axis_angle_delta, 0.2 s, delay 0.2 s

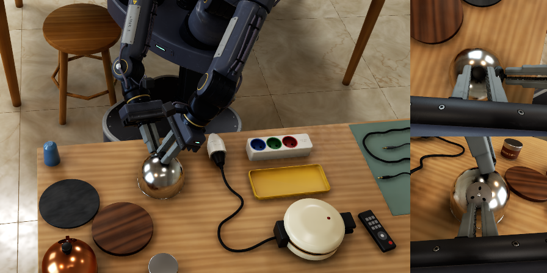R 522 353 58, 40 82 -41, 91 -33 24, 7. L 550 411 103, 43 -25 -87, -50 -87 0, 21. Camera 1236 963 1161, -56 -36 -74, -63 77 10

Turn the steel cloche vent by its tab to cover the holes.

right position: 0.7 -0.2 0.2; rotation: -0.39 -0.54 0.74 16.4; gripper: 0.0
left position: 0.0 0.0 0.0; rotation: -0.07 0.56 -0.83 0.2; gripper: 0.0
